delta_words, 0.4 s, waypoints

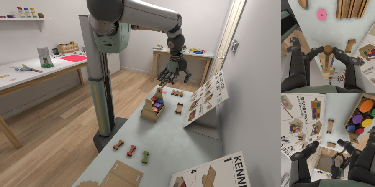R 224 305 648, 28 94 19, -95 24 20, 51, tips 0 -35 145, 23 102 129, 0 33 147, -23 103 129. L 229 421 912, -16 95 -26, 86 0 -52, 18, tips 0 19 144, 23 -84 143, 0 -17 145, -23 -77 145. Base. Camera 566, 1 51 86, 100 -2 0

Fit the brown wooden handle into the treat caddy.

R right 0 tipaway 0 open 1t500500500i500501499m500500500r500500500 L left 25 near 44 tipaway 0 close 15t500471485i500496497m500541475r500500500 B500500500
